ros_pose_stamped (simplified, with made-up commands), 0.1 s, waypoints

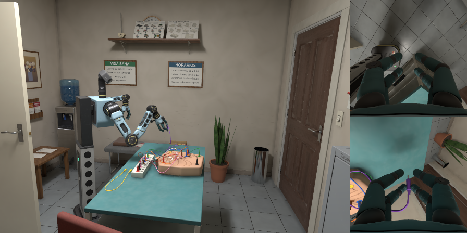R 499 -310 214, 58 -2 -81, 65 62 44, 17, tips 18 -17 131, 19 16 131, -19 11 131, -19 -11 131. L 373 318 206, 0 10 -100, 100 -1 0, 24, tips 19 20 131, 19 -20 131, -19 -20 131, -19 21 132. Base. Camera -457 -1946 693, 53 82 -19, 84 -54 2
right_pose: {position: {x: 0.4995, y: -0.3095, z: 0.2138}, orientation: {x: 0.418, y: 0.856, z: 0.123, w: 0.279}}
right_gripper: {position: 0.0168}
right_thumb: {thumb_x: 0.0183, thumb_y: -0.0167, thumb_z: 0.1312}
right_index: {index_x: 0.0186, index_y: 0.0163, index_z: 0.1309}
right_middle: {middle_x: -0.0186, middle_y: 0.0112, middle_z: 0.1308}
right_ring: {ring_x: -0.0186, ring_y: -0.0110, ring_z: 0.1311}
left_pose: {position: {x: 0.3732, y: 0.3181, z: 0.2061}, orientation: {x: -0.709, y: -0.704, z: -0.035, w: 0.034}}
left_gripper: {position: 0.0237}
left_thumb: {thumb_x: 0.0186, thumb_y: 0.0200, thumb_z: 0.1315}
left_index: {index_x: 0.0186, index_y: -0.0199, index_z: 0.1312}
left_middle: {middle_x: -0.0186, middle_y: -0.0203, middle_z: 0.1314}
left_ring: {ring_x: -0.0186, ring_y: 0.0207, ring_z: 0.1316}
base: {forward: 0.0000, left: 0.0000, turn_left: 0.000}

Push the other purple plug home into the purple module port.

right_pose: {position: {x: 0.4988, y: -0.3093, z: 0.2148}, orientation: {x: 0.419, y: 0.854, z: 0.125, w: 0.280}}
right_gripper: {position: 0.0160}
right_thumb: {thumb_x: 0.0183, thumb_y: -0.0162, thumb_z: 0.1311}
right_index: {index_x: 0.0186, index_y: 0.0163, index_z: 0.1311}
right_middle: {middle_x: -0.0186, middle_y: -0.0025, middle_z: 0.1247}
right_ring: {ring_x: -0.0186, ring_y: 0.0028, ring_z: 0.1248}
left_pose: {position: {x: 0.3720, y: 0.3190, z: 0.2063}, orientation: {x: -0.709, y: -0.704, z: -0.036, w: 0.034}}
left_index: {index_x: 0.0186, index_y: -0.0200, index_z: 0.1312}
left_middle: {middle_x: -0.0186, middle_y: -0.0202, middle_z: 0.1313}
left_ring: {ring_x: -0.0186, ring_y: 0.0204, ring_z: 0.1315}
base: {forward: -0.0236, left: 0.0151, turn_left: -0.144}
